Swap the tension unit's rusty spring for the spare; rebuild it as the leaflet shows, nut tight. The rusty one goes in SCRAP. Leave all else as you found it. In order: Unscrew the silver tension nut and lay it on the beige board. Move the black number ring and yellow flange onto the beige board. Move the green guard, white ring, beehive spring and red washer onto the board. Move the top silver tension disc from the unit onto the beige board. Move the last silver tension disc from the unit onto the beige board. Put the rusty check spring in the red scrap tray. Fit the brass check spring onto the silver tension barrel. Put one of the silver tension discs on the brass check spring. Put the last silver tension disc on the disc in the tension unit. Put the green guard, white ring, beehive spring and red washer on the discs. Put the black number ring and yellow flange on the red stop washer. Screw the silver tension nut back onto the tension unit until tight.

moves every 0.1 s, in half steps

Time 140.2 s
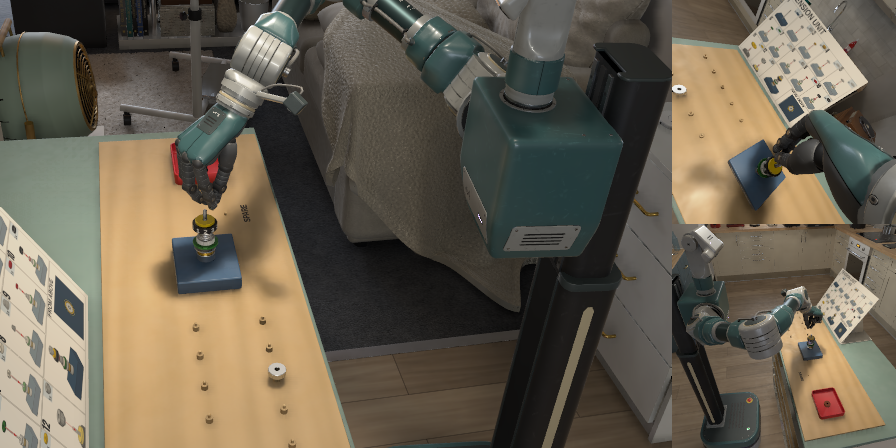C535 R463683522500600500426500432000t515541625i524550626m507551626r490540565l479539559e507624617

R487516524t500503499
R496512510r500501498
R500506502t500504498i500498499m500498499
Rr500501499l500501499
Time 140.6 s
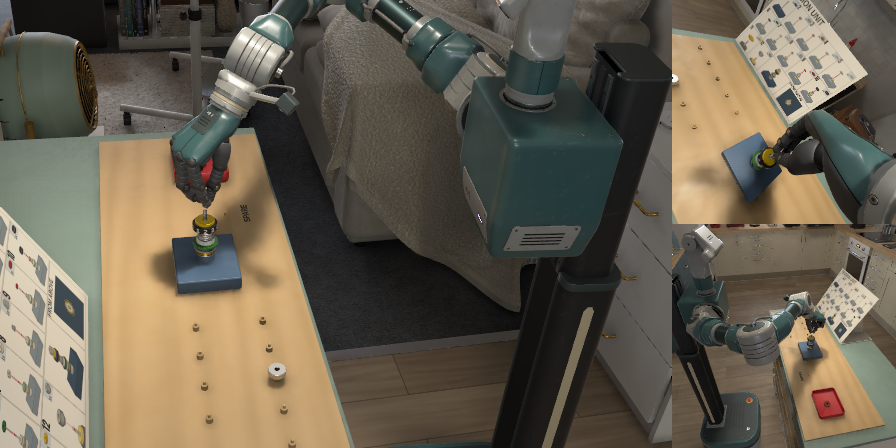C535 R461686526500600500426500432000t515541624i523550625m506550625r490541562l479539557e508626619

R502500498r500500499
Rr500500499l500501499
Rr500500499l500500499
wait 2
R509490486t500502500i499500500m500500499
R517482473t500494500i501508501m501508500r500500502l500500502
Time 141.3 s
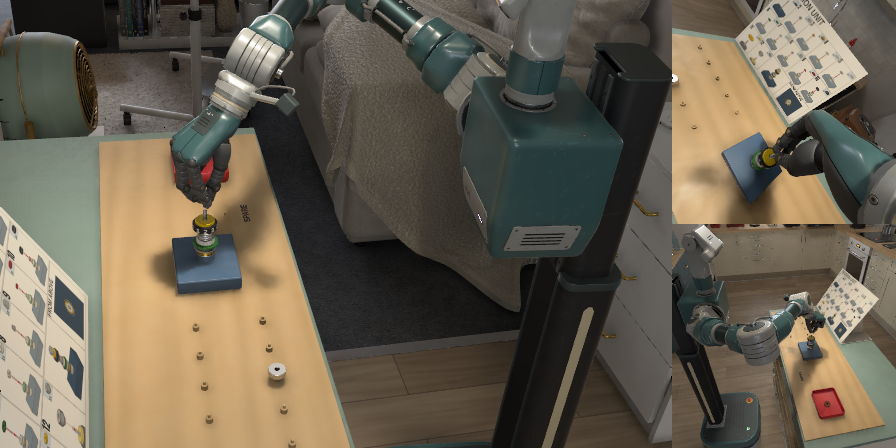C535 R461685525500600500426500432000t515541624i524550625m506550625r490541561l479540555e507626618

R530484447t500485500i501516501m500518500r500499504
R541492427t500482501i501520501m500519501r500499505
R547500414t500486500i499514499m500514500r500500502l500500502e471472431
R549508410t500493500i499507499m500506500r500500501e471472425
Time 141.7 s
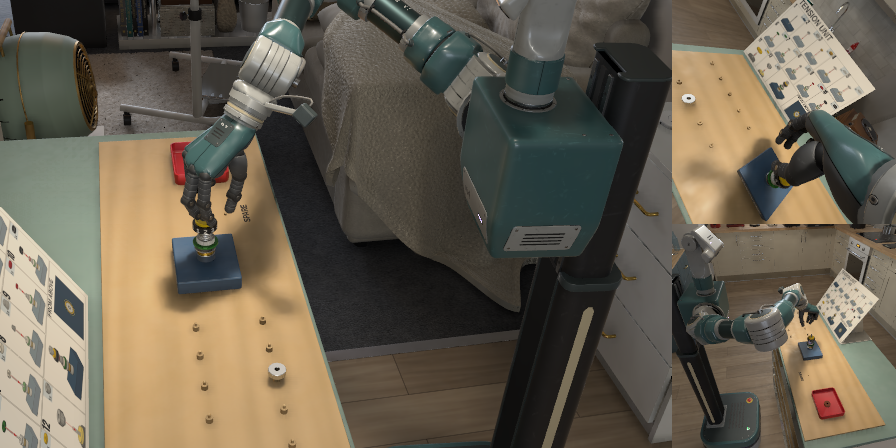C535 R469683511500600500426500432029t515525625i524569626m506569625r491540566l478540557e502621608

R551514410e469480419
R551520410l500499501e469488415
R551526410e471494411
R551528412e475498407
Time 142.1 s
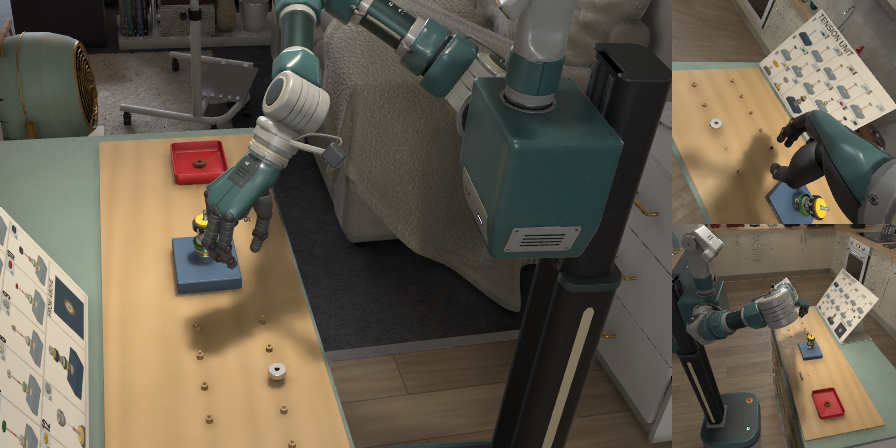C535 R479688492500600500426500432033t515523624i524571625m506571625r491540566l478539559e496617589

R549534414e478504405
R547540418
R543548424
R539554433
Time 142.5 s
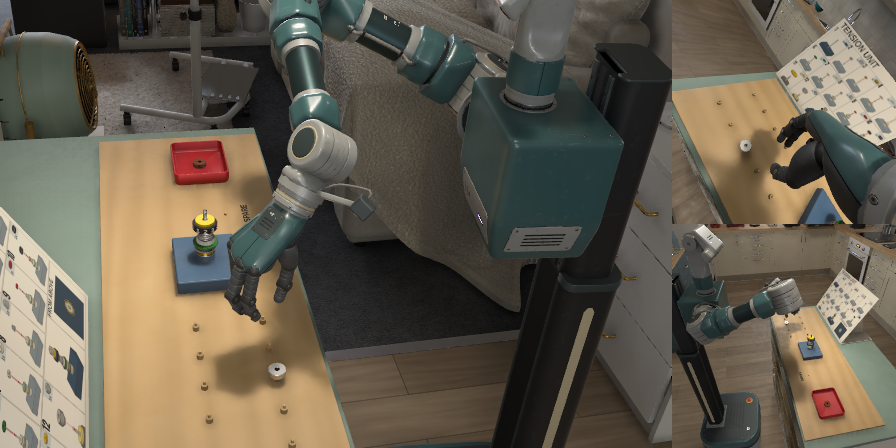C535 R488696475500600501426500432033t515522624i524571625m506571625r491540566l478539559e492620568

R530554451
R521548467
R511538482
R506526492
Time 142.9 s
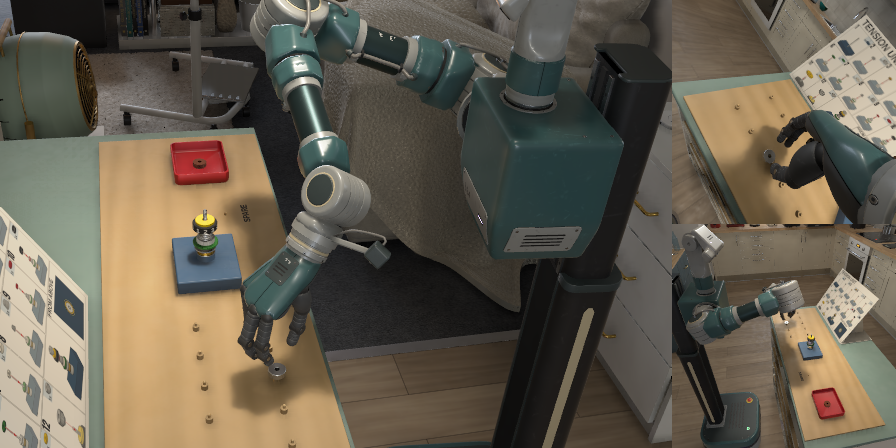C535 R493706467500600501426500432033t515522624i524571625m506571625r491540566l478539559e490626557

R504516498
R502508500
hold
hold
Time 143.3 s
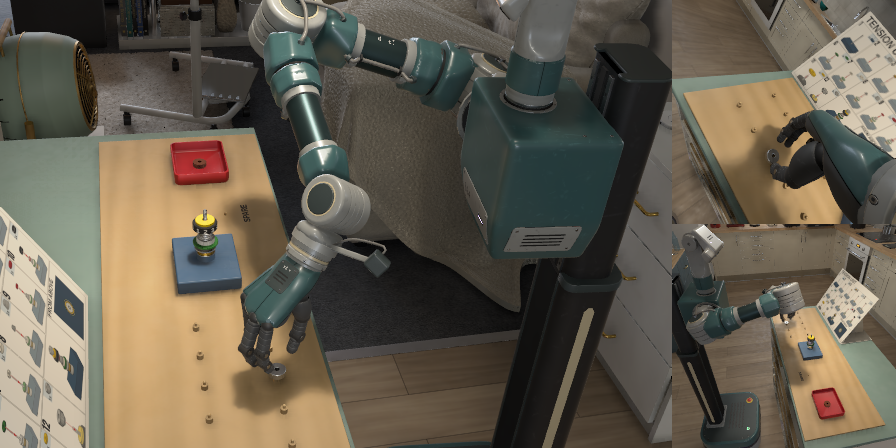C535 R493709467500600500426500432033t515522624i524571625m506571625r491540566l478539559e490627557

hold
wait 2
R502510498
R504522498
R504528498
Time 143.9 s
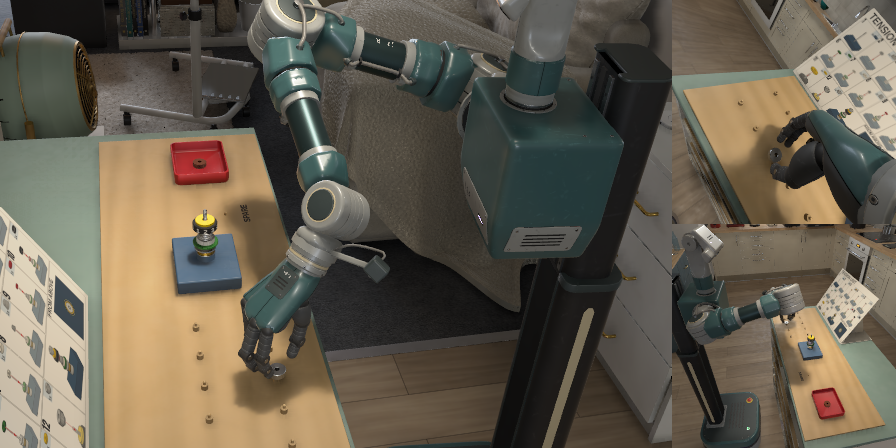C535 R493712466500600500426500432033t515522624i524571625m506571625r491540566l478539559e489629556

R502524498t500503500i500498500m500497500
R502520500t500505500i500496500m500495500
R502514500i500496500
Rt500504500i500496500m500495500
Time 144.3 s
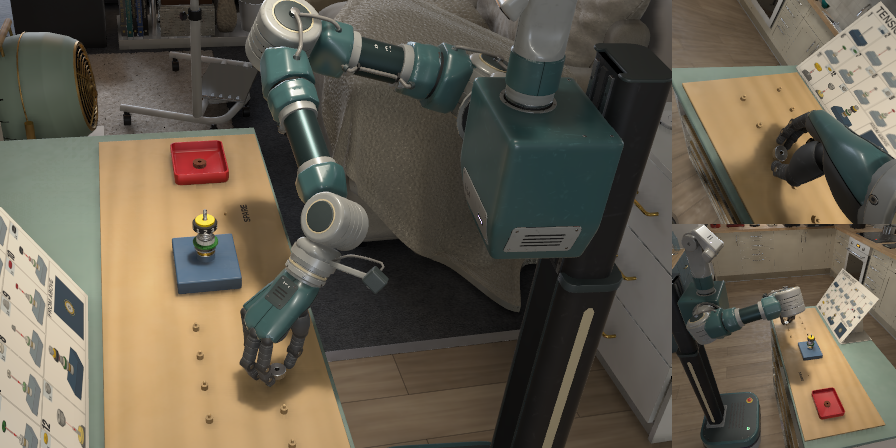C535 R493716466500600500426500432025t515527624i524567625m506566625r491540566l478539559e488632555

R502500498t500504500i500496500m500495500
Rt500504500i500496500m500495500
Rt500504500i500495500m500495500
Rt500499500i500495500m500500499
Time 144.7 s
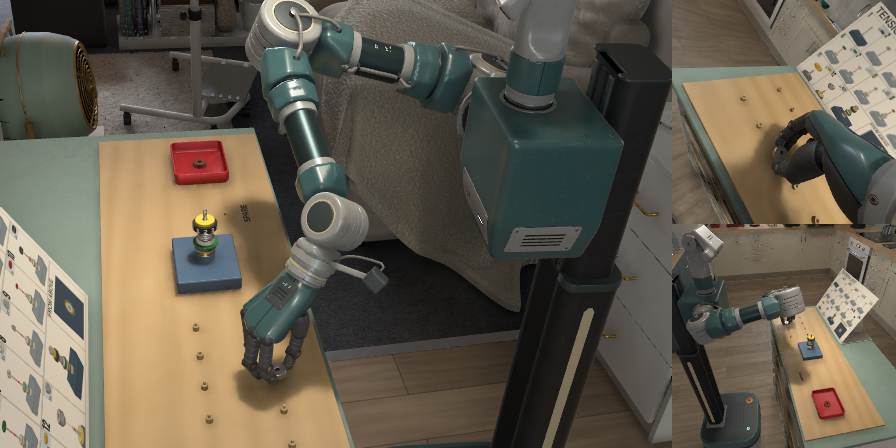C535 R493715466500600500426500432019t515529625i524562625m506563626r491540566l478539559e488632555

Ri500495500m500501499
Rt500505499i500499500m500497499
Rt501511498i499499499m500494499r499500499l501500499
Ri499498499r500500497l501501497
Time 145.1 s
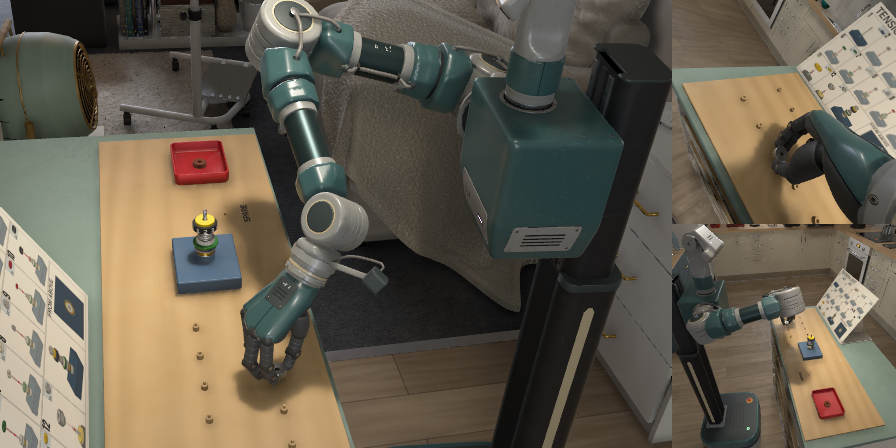C535 R493715466500600500426500432017t515530625i524561625m506563626r490540565l479539559e489632555

Rt501510497i499496498m500494498
Rt500510497i499495498m499493497r500500497
R502498500r500500497l500500498
R502482500t500511497l500500498
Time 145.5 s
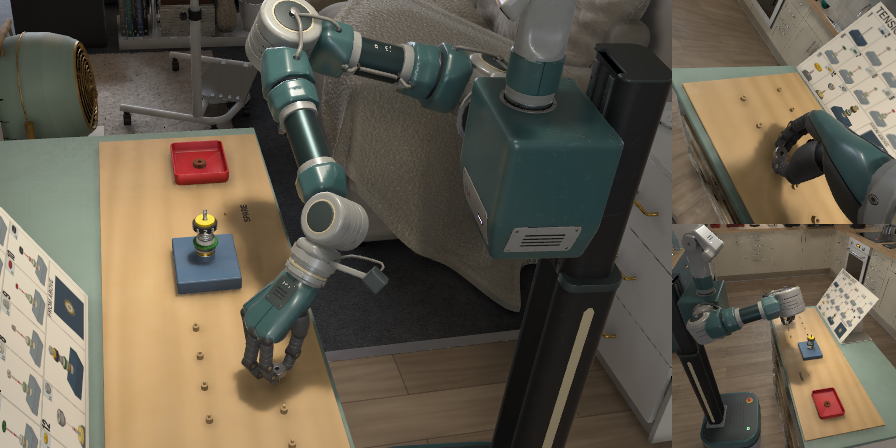C535 R493715466500600500426500432017t515530624i523561625m506562625r490540561l479540556e489632555

R500460502r500500497l500500498
R496432512m500493497r500500497l500501498e513452529
R489414526t500512497l500501498e516442547
R478412543i499495499m500492497r500501498l500501498e517446569
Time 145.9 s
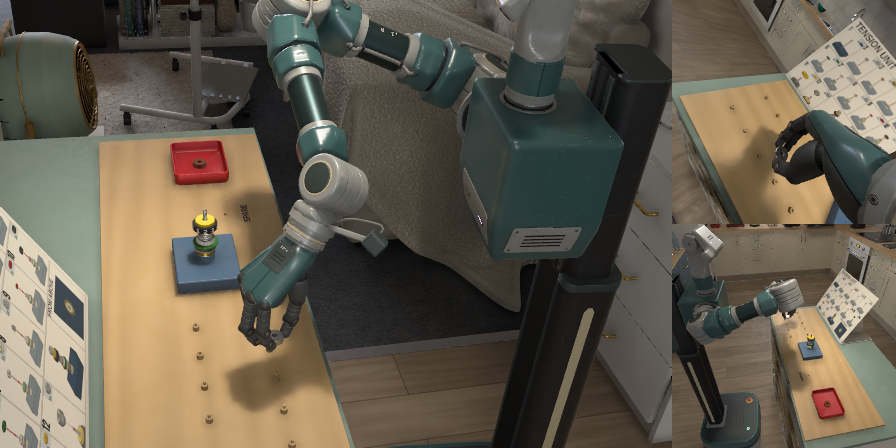C535 R491700470500600500426500432016t515530624i523561625m506562625r490540558l478541553e491623561

R468420561t500513496l500501498
R459434577
R455444584r499501499
R453458588
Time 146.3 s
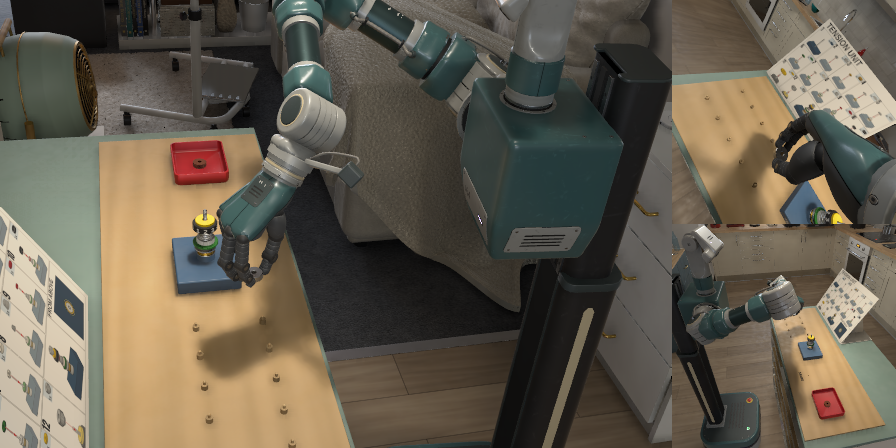C535 R482687487500600500426500433016t515530624i523561625m506562625r490541557l478542551e495616581

R453466590t500514496r499501499
R450476592i500494498m500491496r500501499e528510597
R448482594e533516593
R448492594r500502499e533524589
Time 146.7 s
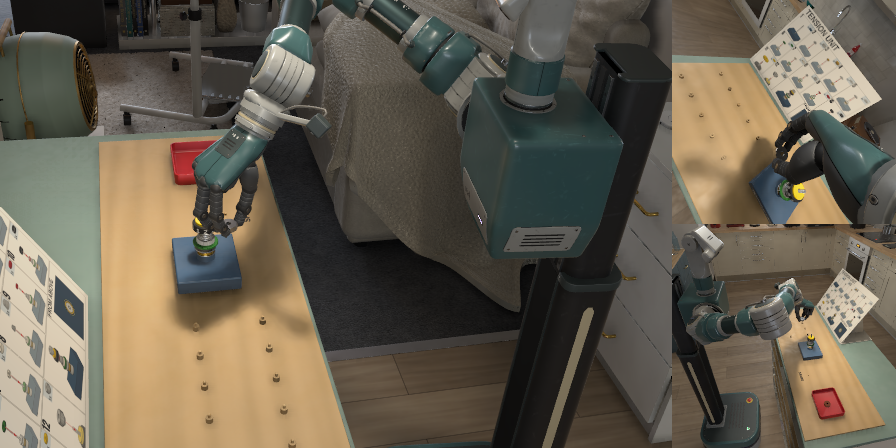C535 R471682507500600500426500432016t515530624i524560625m506562625r490542556l478542551e501618602

R451498590e531530579
R459506577e528530565
R468510561e522526549
R478514541
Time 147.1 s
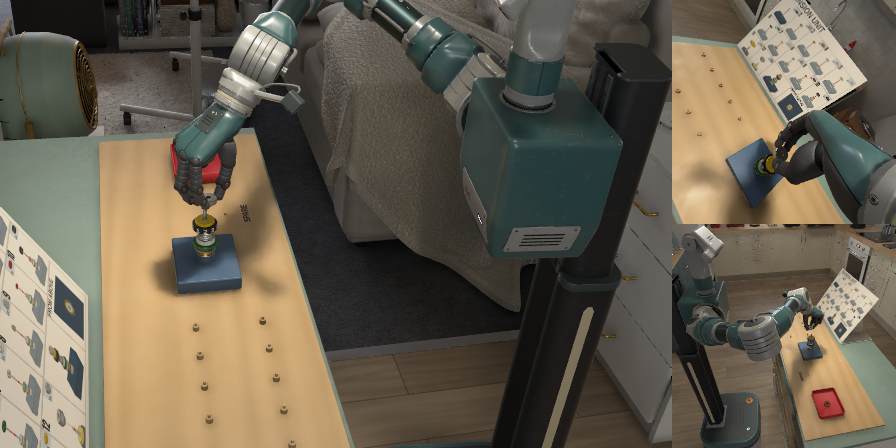C535 R462683523500600500426500432016t515530624i524560625m506562625r490543556l478542551e507624616

R489516524
R496512510
R500506502
hold
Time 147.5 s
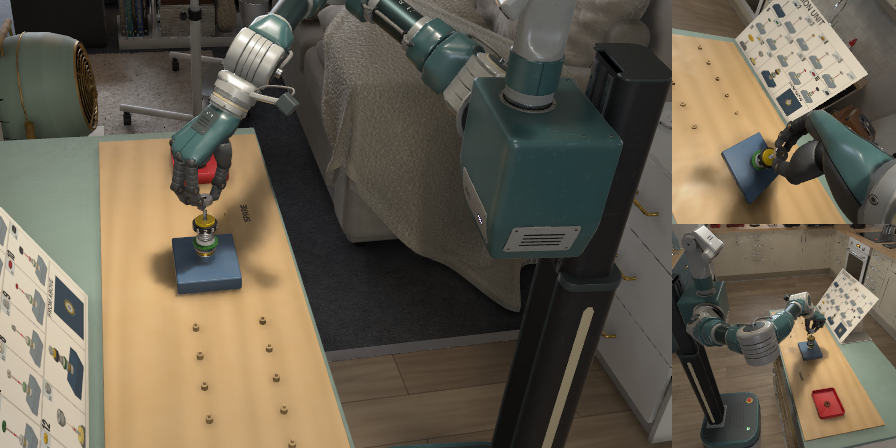C535 R461686526500600500426500432016t515530624i524560625m506562625r490543556l478542551e508627619

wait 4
R502500496
R502504496
R502508496
R502510498
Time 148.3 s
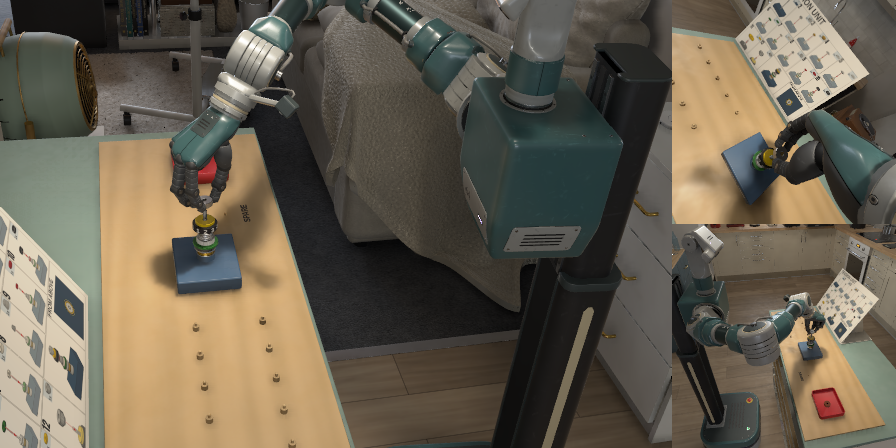C535 R461687525500600500426500432016t515530624i524560625m506562625r490543556l478542551e507627619

R502510498t499514496i499496499m500490496
R502510498
R504506498
hold
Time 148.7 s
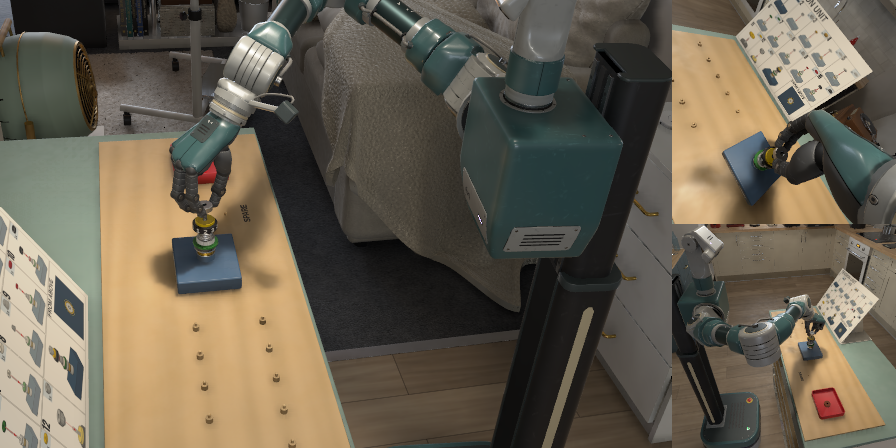C535 R461689525500600500426500432016t514530624i524560625m507562625r490543556l478542551e507628619

hold
hold
R502502498
R502506500
R502508500
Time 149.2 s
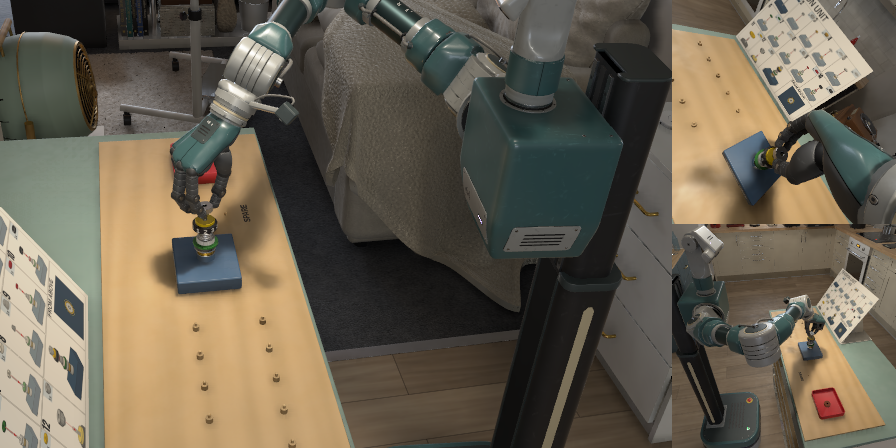C535 R461690525500600500426500432016t514530624i524560625m507562625r490543556l478542551e507628619

R502508500
R502508500
hold
R502504498
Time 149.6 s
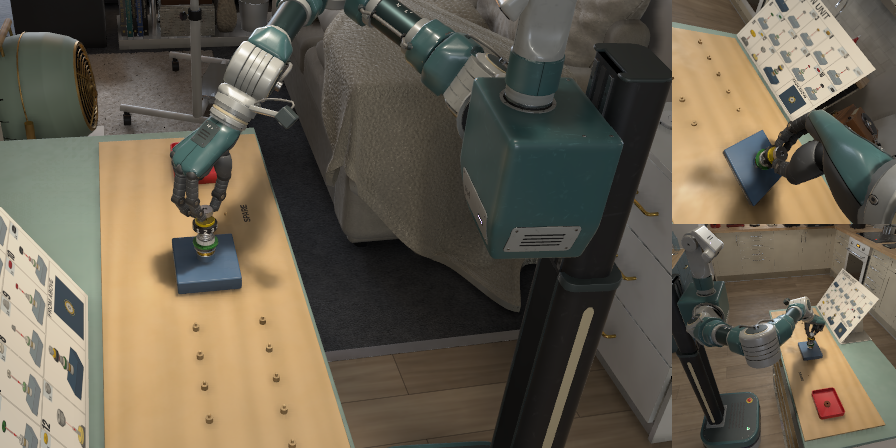C535 R461691525500600500426500432016t514530624i524560625m507562625r490543556l478542551e507629619

R502504500500506502500
R502502500500536502500
R502502500500568500500t501514496m499490495
R502502498502590498500
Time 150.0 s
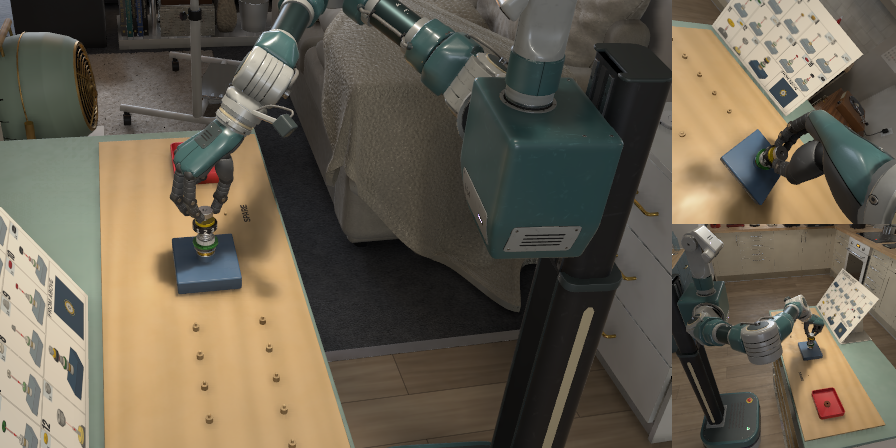C535 R461691525500600500412500453016t515530624i524560625m507563625r490543556l478542551e505627616

R502502498502604498500
R502502498502612500500
R504500498502616502500
R504500498502616500500
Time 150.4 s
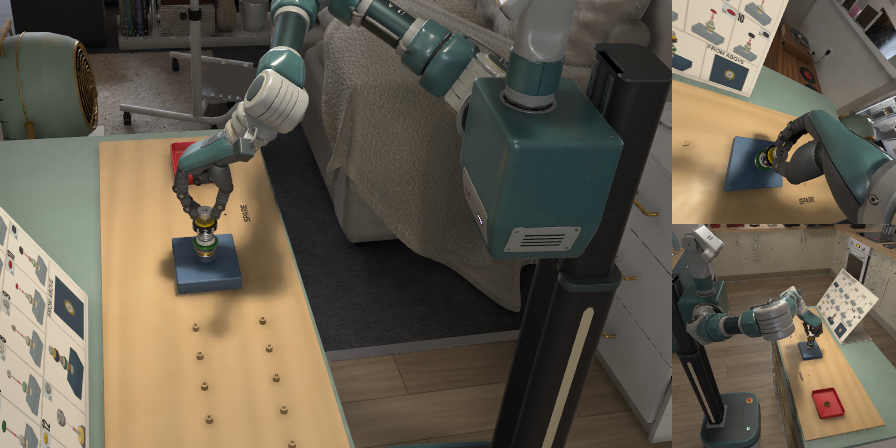C535 R461691525500600499405500530016t515530624i524560625m507562625r490543556l478542551e497621597

R504502498502614500500e470496399
R504502498502614498500e482488401
R504502498502616498500e494478404
R504500498502616500500
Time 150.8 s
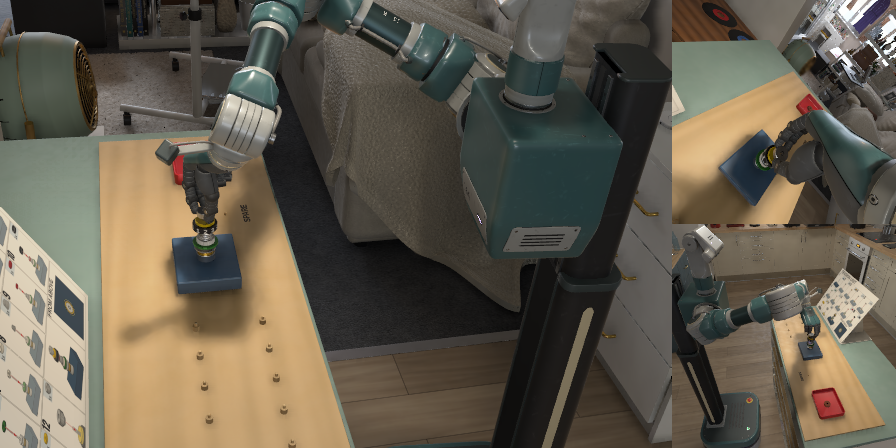C535 R460691526500600500459500591016t515530624i524560625m507562625r490543556l478542551e493618577

R504500498500614500500e488516442
R504500498500614500500
R504500496500614500500
R502500496500614500500
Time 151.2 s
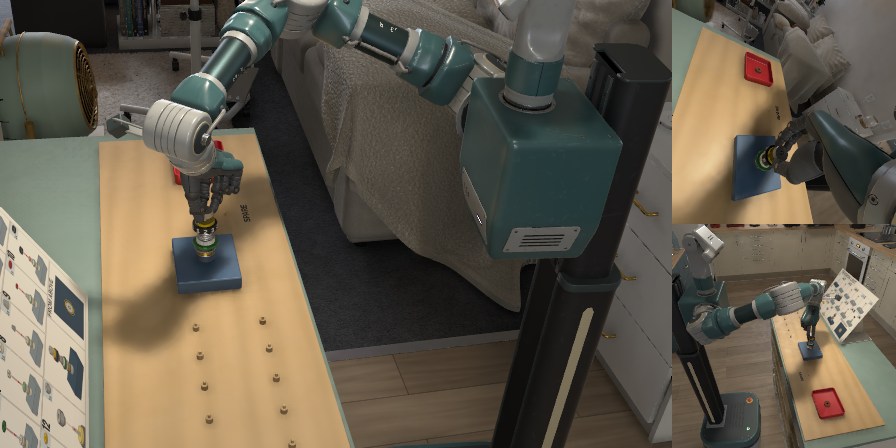C535 R461691526499600500541500591016t515530624i524560625m507562625r490543556l478542551e491622568

R502500496498614500500
R502500498498614500500e493518522
R502500498500614500500
R502500496500614500500
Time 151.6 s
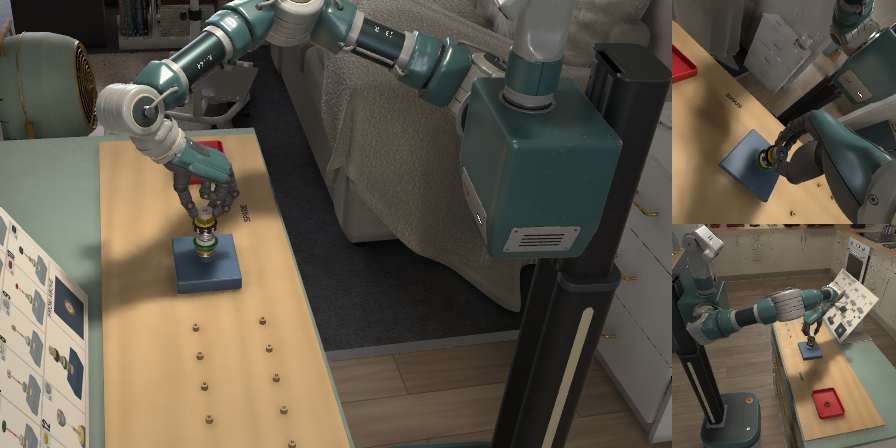C535 R461691526499600500595500530016t516531624i524561625m507562625r490543556l478542551e490626573

R502500498498614500500
R502498498498614502500
R502498498500614502500
R502498496500596500500t499507498i499497499m499494498
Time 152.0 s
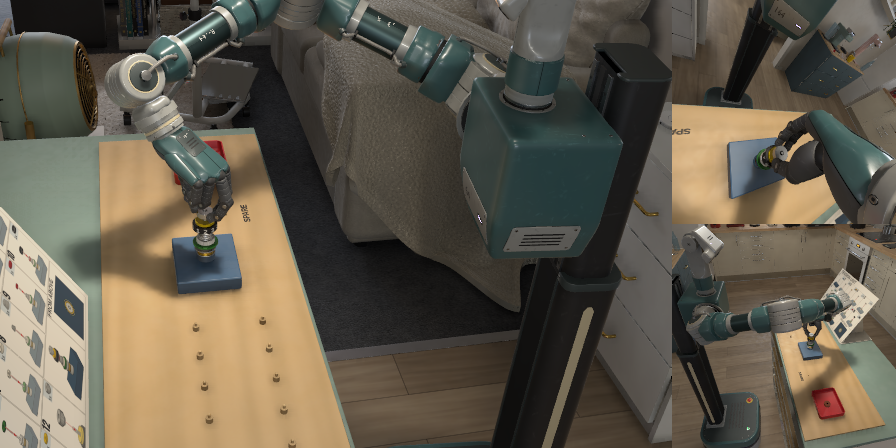C535 R461691526499600501586501449016t516530624i524561625m507562625r490543556l478542551e493625590

R500498498498556500500t500501500i500499500m500499500
R500498496498522500500t500499500i500501500m500501500
Rt500499500i500502500m500502500
R502500498t500498500i500502500m500502500
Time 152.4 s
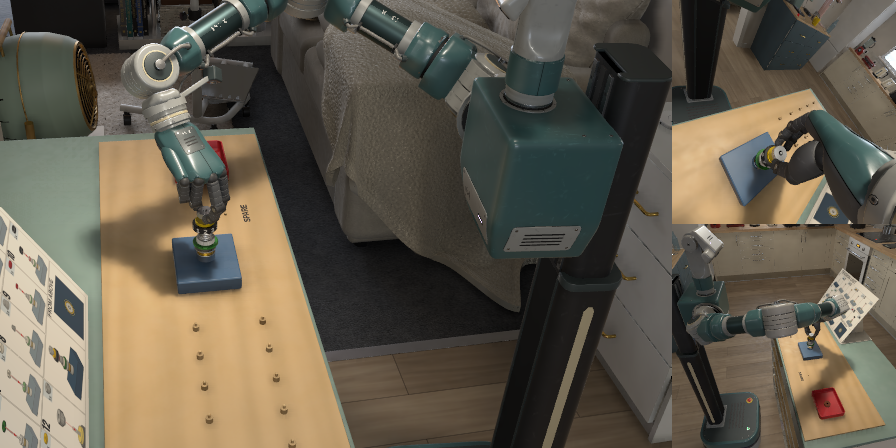C535 R461691525500600500570500428020t516528625i525562626m506564625r490543556l478542551e495624596

Rt500498500i500503500m500503500
Rt499494500i500508500m500506500r500499502l500499501
Rt499495500i499507500r500498506l501498505
Rt499497500r500498504l500499503
